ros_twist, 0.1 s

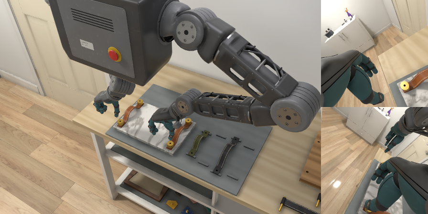R 21 -125 159, 0 1 -100, -3 100 1, 50, tips 15 14 124, 24 79 125, 6 79 125, -10 40 66. L 18 130 155, 0 0 -100, 9 -100 0, 50, tips 14 -14 125, 24 -79 126, 6 -79 126, -10 -40 66. Base. Camera -665 -621 1094, 59 43 -69, 54 -84 -6

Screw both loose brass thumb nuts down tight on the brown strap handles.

finished: true
